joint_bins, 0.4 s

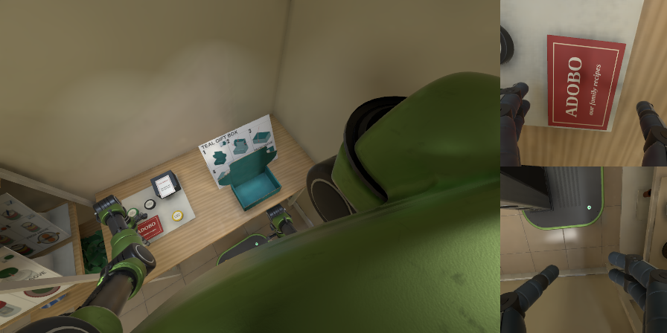R joints 5 -30 83 -3 -93 -4, 110 -230 773, 0 0 -100, 100 0 0, 60, tips 0 -39 145, 12 38 146, -12 38 146. L joints 17 21 52 -11 -112 -17, 474 362 880, 0 0 -100, -100 -1 0, 126, tips 0 75 145, 12 -74 147, -12 -74 147. Torso joints 833. Base. Camera 86 -33 1819, 40 -24 -89, -52 -86 0

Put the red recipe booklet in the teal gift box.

128 128 128 128 128 128 121 128 128 128 128 128 128 128 128 128 126 134 107 130 142 133 217 128 118 128 128 138 128 128 138 128 128 128 128 128
